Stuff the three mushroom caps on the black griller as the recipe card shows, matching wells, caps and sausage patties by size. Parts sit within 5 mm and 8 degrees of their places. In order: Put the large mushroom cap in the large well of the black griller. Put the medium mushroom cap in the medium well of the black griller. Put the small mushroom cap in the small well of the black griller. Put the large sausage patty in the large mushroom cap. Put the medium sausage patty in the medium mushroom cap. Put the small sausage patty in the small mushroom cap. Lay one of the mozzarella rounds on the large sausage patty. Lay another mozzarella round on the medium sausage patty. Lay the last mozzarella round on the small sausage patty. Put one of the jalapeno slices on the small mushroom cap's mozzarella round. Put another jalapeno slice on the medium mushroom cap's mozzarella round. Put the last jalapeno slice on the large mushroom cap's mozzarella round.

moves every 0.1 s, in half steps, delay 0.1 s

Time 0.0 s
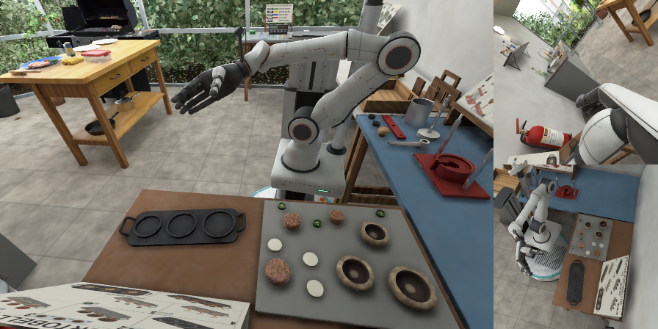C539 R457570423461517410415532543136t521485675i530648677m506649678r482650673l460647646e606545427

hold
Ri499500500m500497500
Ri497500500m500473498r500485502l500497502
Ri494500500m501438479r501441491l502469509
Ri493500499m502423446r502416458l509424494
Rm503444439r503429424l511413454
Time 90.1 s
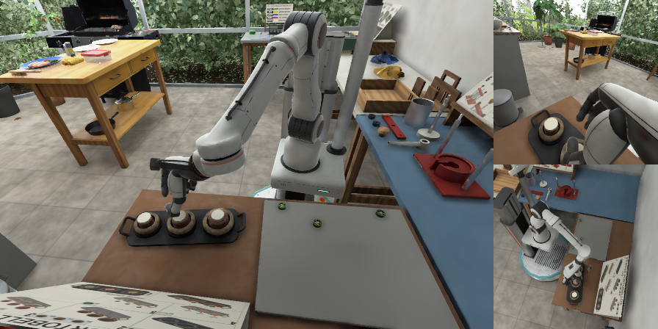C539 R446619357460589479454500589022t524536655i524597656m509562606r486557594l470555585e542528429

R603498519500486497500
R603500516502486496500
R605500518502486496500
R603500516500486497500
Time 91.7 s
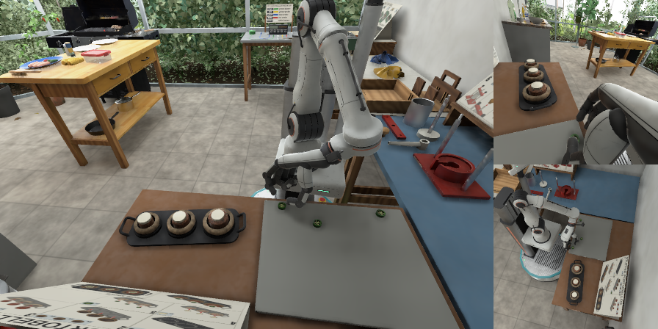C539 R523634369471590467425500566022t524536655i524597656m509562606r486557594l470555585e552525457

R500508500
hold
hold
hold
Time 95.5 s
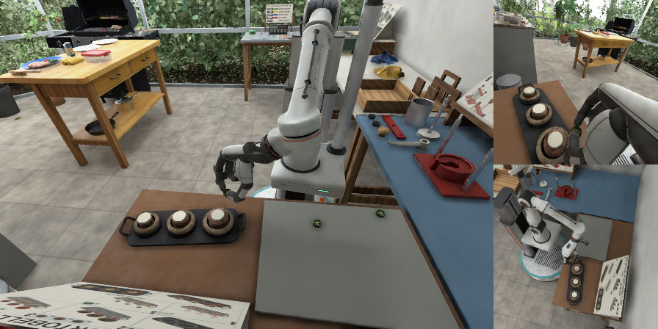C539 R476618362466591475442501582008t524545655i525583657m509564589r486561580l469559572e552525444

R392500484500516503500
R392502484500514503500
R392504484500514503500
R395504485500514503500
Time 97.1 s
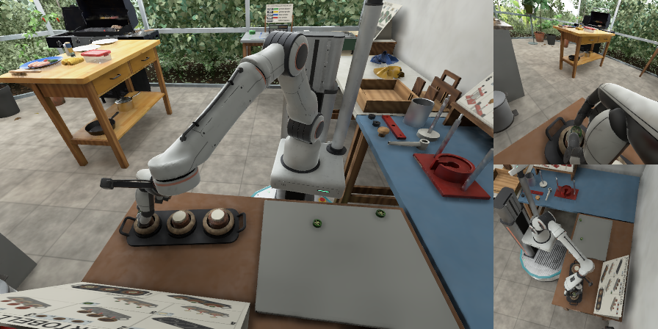C539 R421627354460590484464501593008t524545655i526584657m509564590r486560580l469559573e524539411

R501508502501500502500t500501500i500499500m500500501r500500501l500500501
R501516502t500499500i500501500m500501498r500500498l500501499
R501516502m500501498
R501508502t500498500i500502500
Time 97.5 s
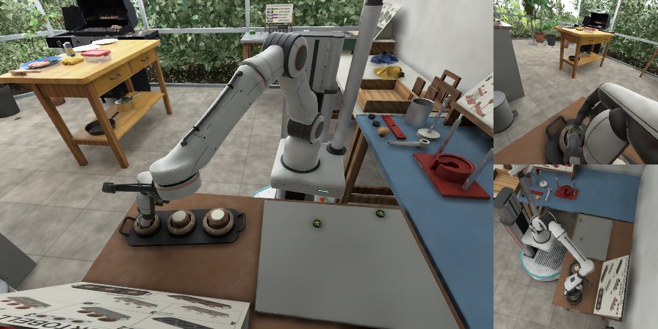C539 R421630354459590484464500593009t525544655i526585657m509564589r486560580l469559573e523540410

Rt500497500i500503500
Rt500494500i499507499m500499502r500500501l500499501
Ri499508499m500499507r500497504l501498505
Rt500499500i499505500m500497511r500498509l501497507
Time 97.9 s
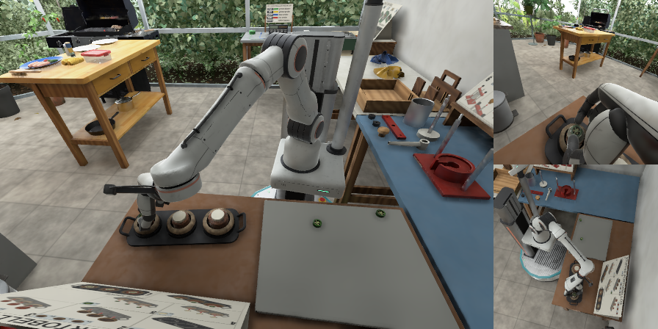C539 R421631354459590484464500593017t524539655i525591656m509563592r486559581l469558574e523540410

Ri500501500m499498511r500499506l501499505
Ri500499500m499500508r500499504l500500502
Rm500501505r500500503l500500502
R502498503t500501500r499501504
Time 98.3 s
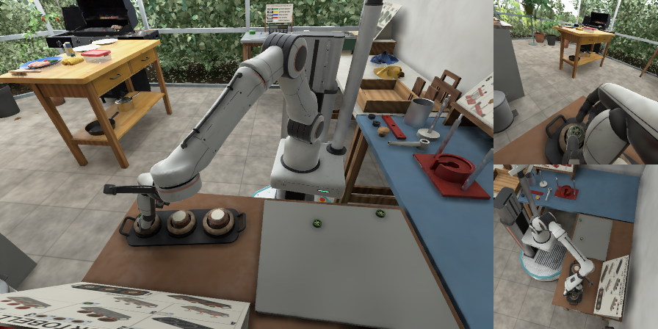C539 R421631354459590484464500593016t525540655i525592657m509562603r486557589l469557580e523540410

Rm500500502r500500503l500500502
Rr500500503l501500502
Rl501500502
Rr500499502
R501494502t499496500i499504500l500499502
R501486502
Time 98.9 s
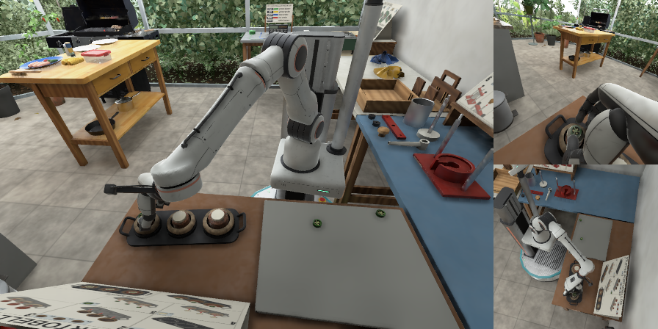C539 R421631354459590484464500593015t525540655i525592657m509562605r486557593l469557583e523539410

R504474502l501499501
R508460501500498500500
R523452501500494500500
R550452501500490500500
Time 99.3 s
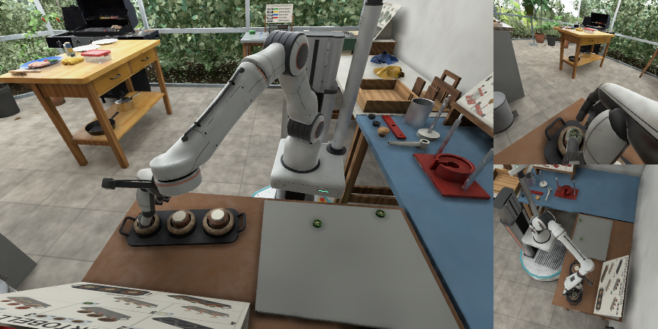C539 R422624354460590484463500593021t524537655i524596657m509562605r486557594l470556584e526537413

R576458502500488500500
R593470502500486500500
R604484501502484499500
R607492501502482499500
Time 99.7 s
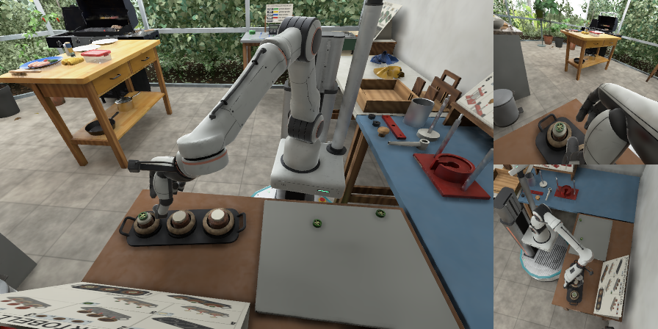C539 R440617354461590480453500588021t524537655i524596657m509562605r486557594l470556584e539530424

R607496501502480499500
R607498501500480497500
R604500501500480497500
R606500500500478497500
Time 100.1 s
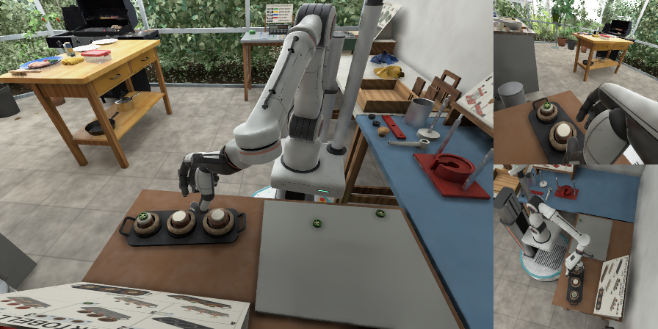C539 R463616353464590475441499581021t524537655i524596657m509562605r486557594l470556584e549526436

R606500500500478497500
R606500500500478497500
R606500500500476497500
R603500499500476497500
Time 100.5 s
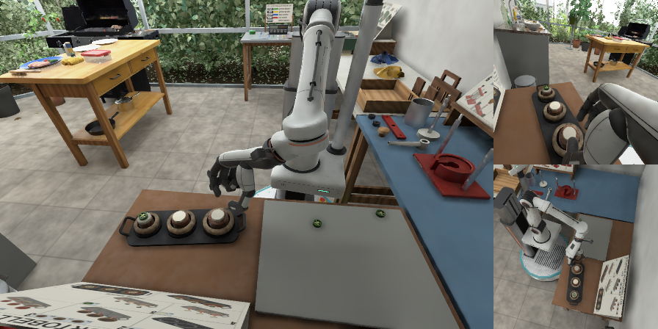C539 R487616353468590469428499569021t524537655i524596657m509562605r486557594l470556584e554524449

R606500500500476497500
R608500498500476497500
R606502497500478497500
R605508498501478494500
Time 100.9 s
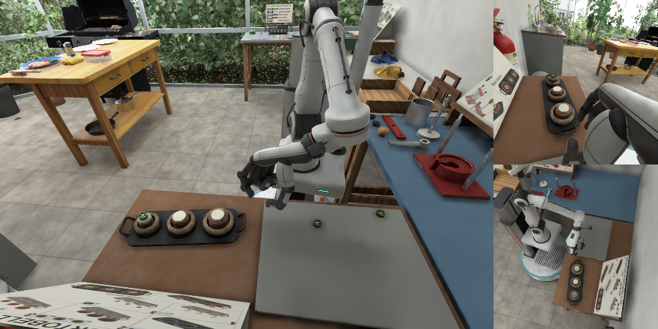C539 R511616353474590464417498556021t524537655i524596657m509562605r486557594l470556584e553525458

R603516499501478494500
R602522498500480497500
R595534498500482497500
R582548497499482496500
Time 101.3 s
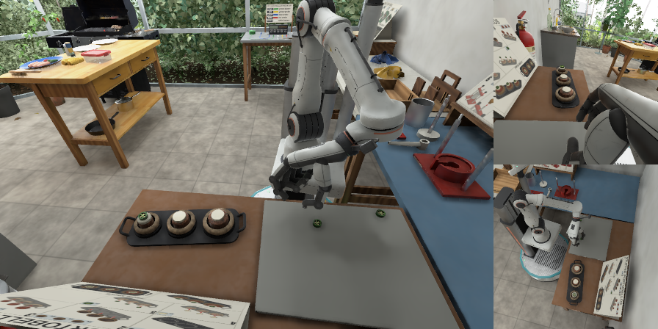C539 R534620353479590461410498543021t524537655i524596657m509562605r486557594l470556584e551525457

R563556499501484494500
R542558499502488496500
R522552499500492497500
R507540500500494497500
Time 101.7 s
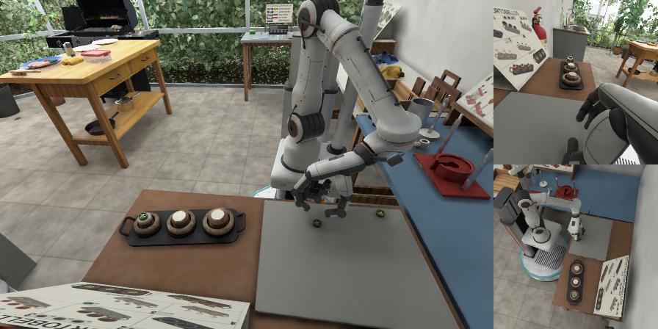C539 R547632352483590460406498534021t524537655i524596657m509562605r486557594l470556584e553524451

R501522502
hold
R498502501
hold
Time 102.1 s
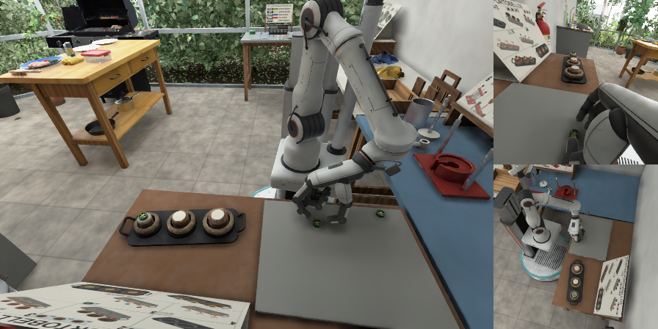C539 R548636352485590460405499532021t524537655i524596657m509562605r486557594l470556584e554524450

hold
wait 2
R499500498
R498500497
hold
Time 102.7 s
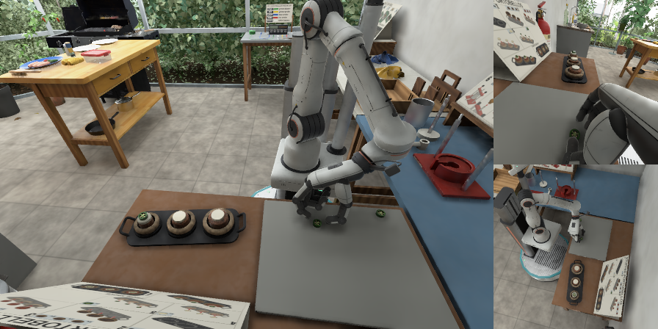C539 R547637352485590460405499532021t524537655i524596657m509562605r486557594l470556584e554524449

hold
hold
R500510503499500498500t501508500i501495500
R498522504
R497522502i501495500
